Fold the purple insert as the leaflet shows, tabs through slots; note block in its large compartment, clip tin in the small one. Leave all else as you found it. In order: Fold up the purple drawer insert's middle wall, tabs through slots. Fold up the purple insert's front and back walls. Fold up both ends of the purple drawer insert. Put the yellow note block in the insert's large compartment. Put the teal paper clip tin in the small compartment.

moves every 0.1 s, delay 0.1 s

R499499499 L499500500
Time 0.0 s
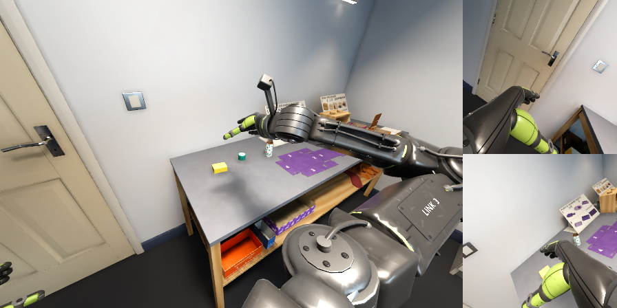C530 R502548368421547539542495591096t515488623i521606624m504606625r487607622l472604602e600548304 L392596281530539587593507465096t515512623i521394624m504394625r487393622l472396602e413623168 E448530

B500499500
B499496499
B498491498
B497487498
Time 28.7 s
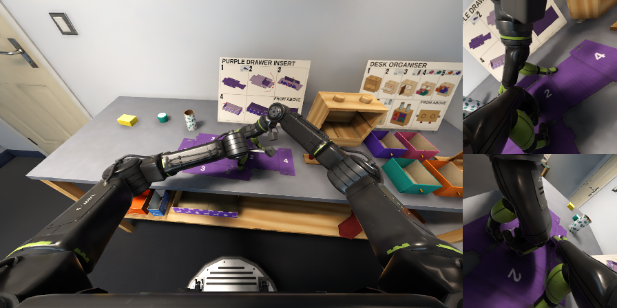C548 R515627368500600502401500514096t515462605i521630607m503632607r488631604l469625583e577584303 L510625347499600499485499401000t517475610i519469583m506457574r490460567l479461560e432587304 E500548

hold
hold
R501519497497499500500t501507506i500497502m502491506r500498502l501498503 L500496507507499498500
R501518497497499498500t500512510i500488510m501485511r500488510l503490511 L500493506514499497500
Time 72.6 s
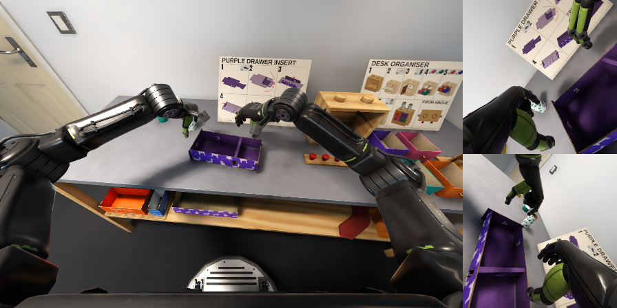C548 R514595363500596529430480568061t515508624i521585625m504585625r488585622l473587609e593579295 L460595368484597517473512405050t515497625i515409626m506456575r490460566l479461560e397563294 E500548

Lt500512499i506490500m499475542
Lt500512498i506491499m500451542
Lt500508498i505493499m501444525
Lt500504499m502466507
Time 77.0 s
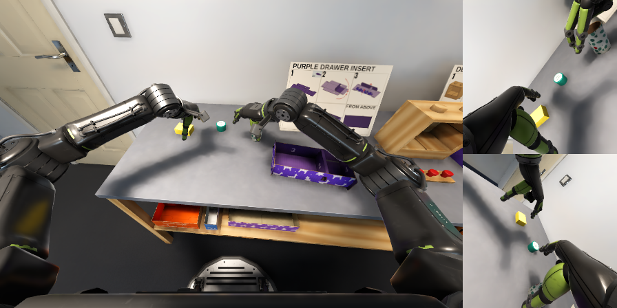C548 R514595363500596529430480568096t515488623i524605624m506606625r490540566l479539560e593579295 L460595368484597517473512405096t515512623i524394624m506394625r490460566l479461560e397563294 E500548

hold
hold
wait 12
R487503516t500510501i500493501m500493500 L492503512500499500500t500490501i500510501m500508500
R473508533i500488501m500488500 L484508525500497500500i500513501m500512500
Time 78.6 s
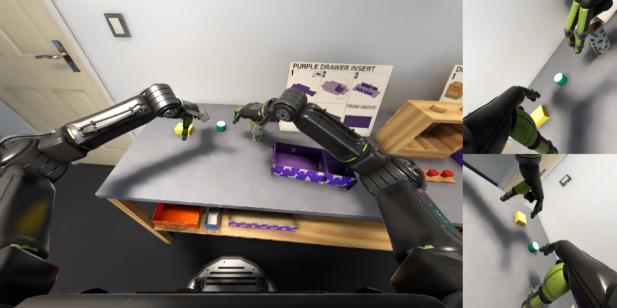C548 R512596366500596529430479568096t515491624i524603625m506604625r490540566l479539560e590579297 L458596370483597517473512404096t515509624i524398625m506396625r490460566l479461560e397563295 E500548

R467510540t500508501i500489500m500488500 L480511531500496500500t500492501i500506500m500511500
R467510540500500501500t500506500i500496500m500495500 L480511530500497500500t500495500i500503500
R468509539t500506501i500499500m500499500 L481510529501497500500t500493501i500502500m500501500
R469509538t500518501i500493501m500493500r500500498l500501498 L482509528501497500500t500485501i499508501m500505500r500500498l500500498
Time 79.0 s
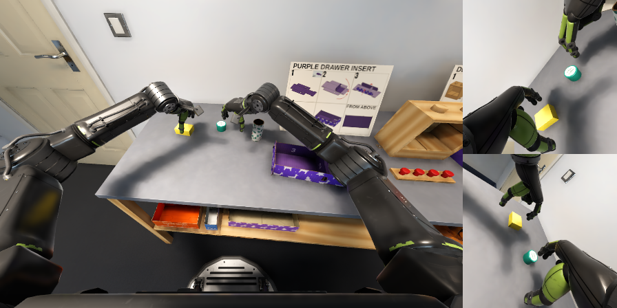C548 R498600383500596528429480568077t515501624i523593626m506593625r490540566l479539560e571578304 L450601383483597516478512403078t515499624i524407625m506407625r490460566l479461560e401565296 E500548

R471508536t500506500i500497500m500497500r500500499l500501499 L483508527t500501500i500501500m500501500r500500501l501500500
R472508534t500512499i500493500m500493499r500500497l500501498 L484507526501498500500t500504499r500500501l500500501
R481506523t500491499i500503499m500503500r500500501l501500501 L489505517t500507499m500498500l500500501
R492501509 L496501506
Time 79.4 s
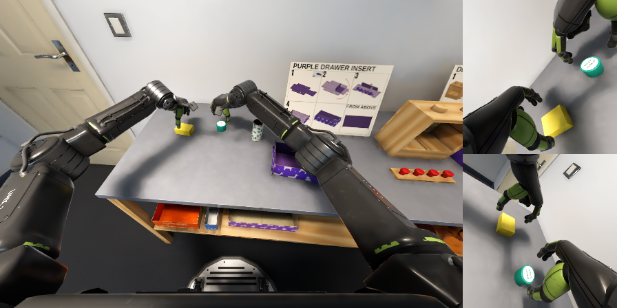C548 R487603396500596528429480568059t515513625i523587626m506587625r490540564l478540558e554573308 L444605393483597515481512403075t515498624i524408626m506408625r490460566l479461560e404566298 E500548

hold
Rt500496500
hold
hold
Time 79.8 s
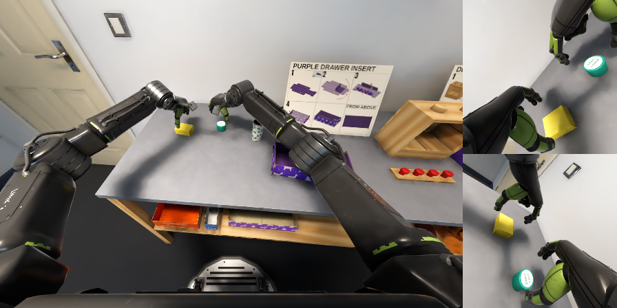C548 R486603398500596529429480568075t515502624i523591625m506592625r490540566l479539559e550571308 L443605394482597516481512403077t515499624i524408625m506407625r490460566l479461560e405566298 E500548

hold
R502499498 L500499499
R502499498
hold
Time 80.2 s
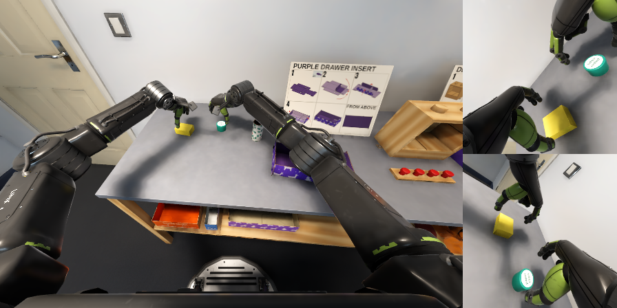C548 R487604398500596529429480568075t515502624i523591625m506592625r490540566l479539560e550572308 L443605394482597516481512403077t515499624i524408625m506407625r490460566l479461560e405566298 E500548

hold
R502505502t500501500i500498500m500499500 L501507500500501501500t500498500m500501500
R504511505t500507501i500495501m500496500r500500499l500500499 L501516501500502501500t500492500i500503500m500503500r500500499l500500499e503504501
R504514505t500501500i500499500m500499500r500499500l500499500e493499500 L501520501500503500500t500498500i500500499m500501500r499500500
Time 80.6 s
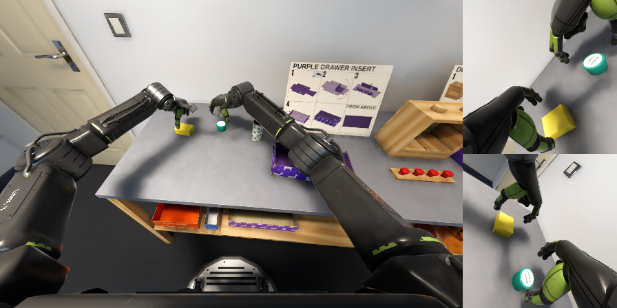C548 R487606399500596529429480568071t515504625i523589625m506591625r490540566l479539559e548572308 L443609395482597516479512403073t515496624i524408625m506408625r490460566l479461560e405567298 E500548

R504515505t500500499m500499500r500499500e494496500 L501518501500503499500t500501500i500501500m500501500
R503520504r500500501l500500501e491498500 L500518500500502500500
R501525502t500499500e488500499 L500517500l500500501
R500521501e487500498 L500514500r501500500
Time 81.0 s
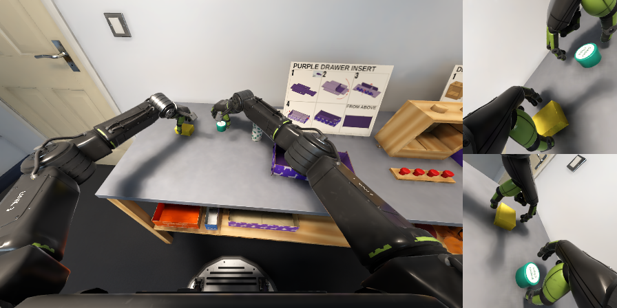C548 R488616402500596529429480568071t515504624i524590625m506590625r490540566l479539560e545571308 L442617396482597516476512404073t515497624i524409625m506409625r490460566l478461559e406571298 E500548

R501512500500501501500 L500509500
R501504499
R502501498500500500500t500501500 L501500499
hold
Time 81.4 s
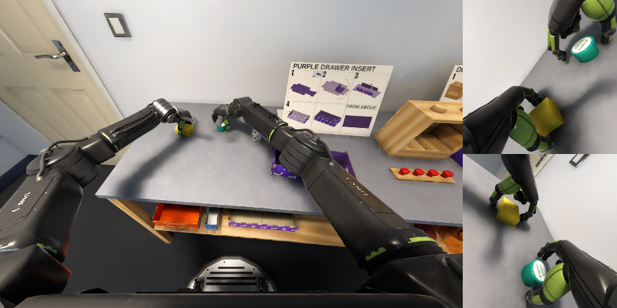C548 R488619403500596529430479568072t515503624i524590625m506590625r490540567l479539560e543571308 L442620396482597516476512404073t515497624i524409625m506409625r491460566l478461560e407572298 E500548

hold
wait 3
L502498499
hold
Rt501501500
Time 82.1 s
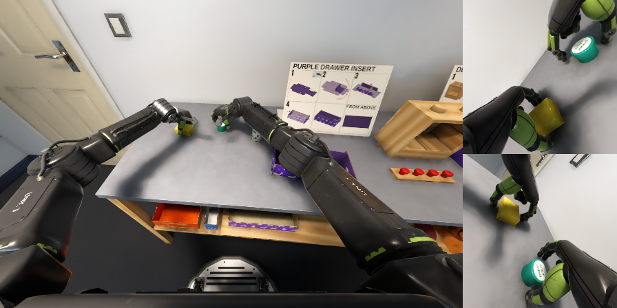C548 R488619403500596529430480568071t515504624i524590625m506590625r490540567l479539560e543571307 L443620396482597516476512404073t515497624i524409625m506409625r491460566l478461560e407572298 E500548

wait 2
Rt500513500i500487500m500488500 Lt500488500i500512500m500512500
hold
Rt500512500i500488500m500488500 Lt500488500i500511500m500512500
Rt500510500i500488500m500487500 Lt500499500i500512500m500512500
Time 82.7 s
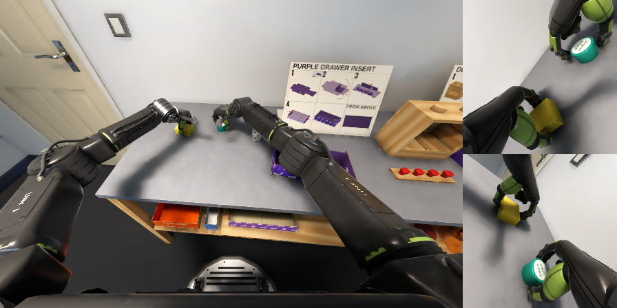C548 R488619403500596529429480568047t515515624i524577625m506578626r490540567l479539560e543571307 L443620396482597516476512404050t515486624i524421626m506421625r491460566l478461560e407572298 E500548

Rt500510500m500495500 Li500505500m500506500
Rt501497500i500501500m500494500 Lt501492499i500501499m500501499r500500499l501500499
Rt501504499i499497499m500497499r500500499l500500499 Lt502479497i499501499m500501498r500500497l501500497
Rt502513498i499492499m500494498r500500497l500500497 Lt502475496i499505499m500506498
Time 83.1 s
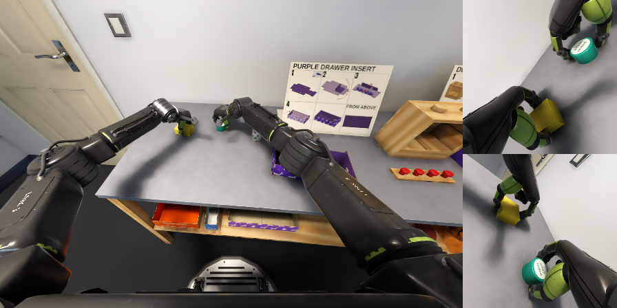C548 R488619403500596529429480568043t514515624i524575626m506571626r490540566l478539560e543572307 L443620396482597516476512404047t515485624i524423625m507423625r491460565l479461559e407572298 E500548

Rt502522496i499489498m500491497l501500497 Lt501480497i499509499m499509498r500500497l501500497
Rt502523496i499489498m500491497r500500497l501501497 Lt501479496i499514498m499513497r500500497l501500497
R501496498t502523495i499486497m499490497r500500497l501501497 L501496499
R501492498t502515497i499488498m500494498r500500497 L501492499i499513498r499500497l500500498
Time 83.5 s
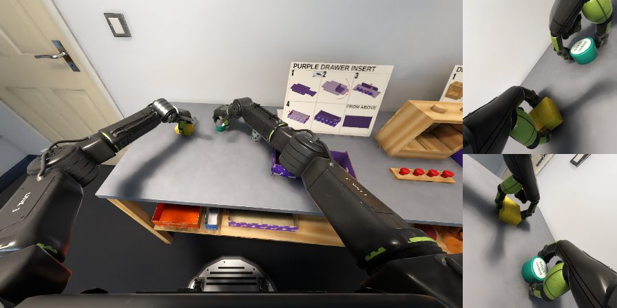C548 R488619402500596529429480568037t514519624i524574626m506568625r490540562l479540556e543572307 L443620396482597516476512404046t515484624i524424625m506423625r491460561l480461555e407572298 E500548

R501485498r500500497l500500498 L501486499i499512498m500512497l500500498
R501478498r500500497l500500498 L501479499t500478496r500499497l500500498
R507474494500501500500i498489498l500501498e519489504 L507476496500503500500
R518473488500503500500r500501497l500501498 L518480491500509500500r500499498l500499499
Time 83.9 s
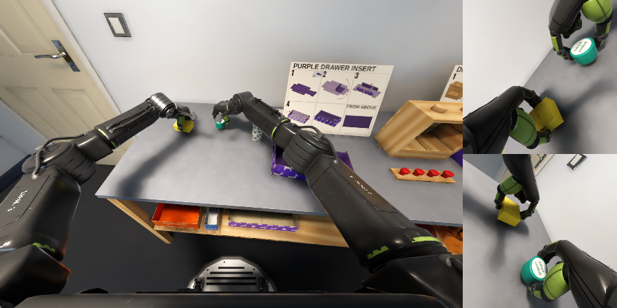C548 R489611402500596529430479568037t515518624i525573626m507567625r490540559l479540553e548568308 L444613395483597517475512404046t515484624i524424625m506423625r491459558l479461553e406569298 E500548

R527475482500505500500t502518497i498488498l500501498 L527484486500513500500
R531473479500506500500t502520496i498487497m499494498 L532483484500515500500
R534471477499507500500t502522495i498486497m499493498r500501499l500501499 L534482483500517500500i499511498r499499499l500499499
R536473476499507500500 L536483482500518500500
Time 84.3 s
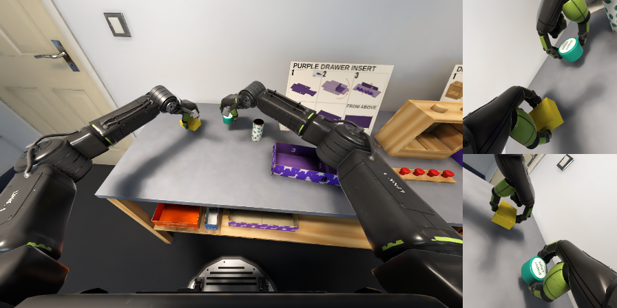C548 R501600394503596529437479575037t514518624i524573626m506567625r490541557l478541551e570565308 L457606389487597520454512412046t515484624i524424625m506423625r490459557l479460552e405567298 E500548

R538477475500507500500r499502499 L538485481500518500500e505494504
R541484475500507500500 L542489479500518500500r500498499l500499499e507494505
R543490474499506500500 L544493478500518499500
R544496473499506499500 L546496478500518499500
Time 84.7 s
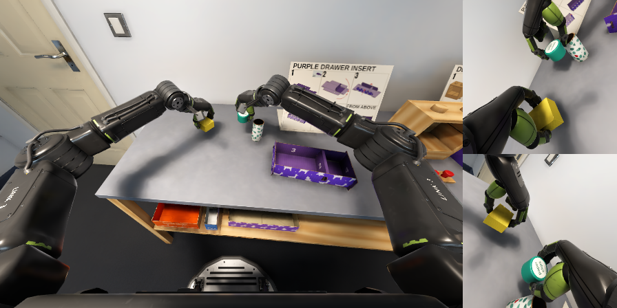C548 R519594383505596529445479581036t514519624i524573626m506567625r490543556l478542551e589563301 L475601381493597523431512428046t515484624i524424625m506423625r490457556l478458551e407565300 E500548

R543498472499506499500 L546498478500517500500
R544499472499506500500e539497474 L548499477500518500500
R543498472500506500500 L546499477500518500500
R543498472500506499500 L545498478500517500500
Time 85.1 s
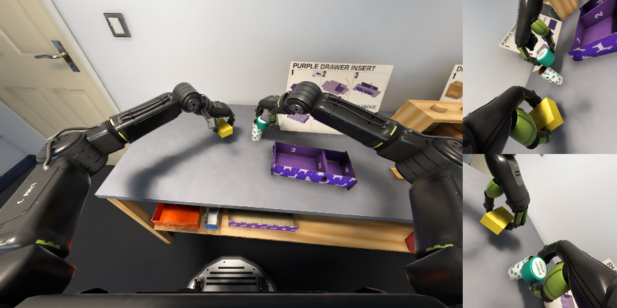C548 R537593371508596529452478585036t514519624i524573626m505567625r490543556l478542551e606563290 L495601372499597524415512449046t515484624i524424625m506423625r490457555l478458550e414567303 E500548

R543499473499506499500 L546498478500517499500
R543499473499506500500 L546499477500518499500e526501508
R542499473499506500500 L545499478500518500500e529499508
R543498472500506499500 L546498478500517500500
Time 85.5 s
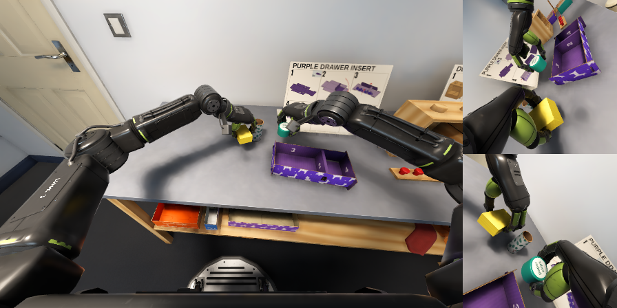C548 R556594360510596527461479589036t514519624i524573626m505567625r490543556l478542551e619562275 L516601362506597524404512474046t515484624i524424625m506423625r490457555l478458550e426567307 E500548

R542499472500506499500 L546499478500517500500
R541501473499506500500t502520496m501495499 L545498478500517499500
R540503474499506500500t502515497i498488497m501497499 L544498478500516499500
R540506474500505499500 L545498478500515500500
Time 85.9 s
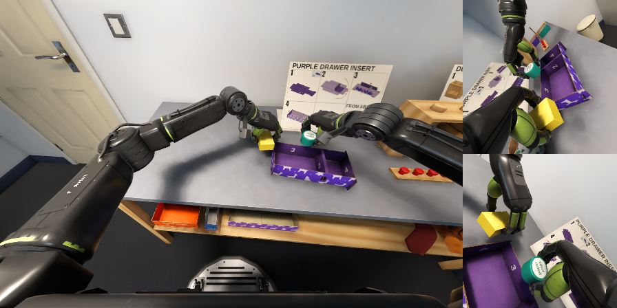C548 R575595348513596526469479593037t514519624i524573626m506567625r490543556l478542551e629559256 L537601353512597521401512499046t515484624i524424625m506423625r490457555l478458550e442568309 E500548

R540509474500505499500 L546498477500514500500e541490500
R540511474500505500500i498489498 L545498477500513499500e540480500
R538511474500504500500 L543498479500512499500e541478497
R526507482500503499500 L529498486500508500500e532485496
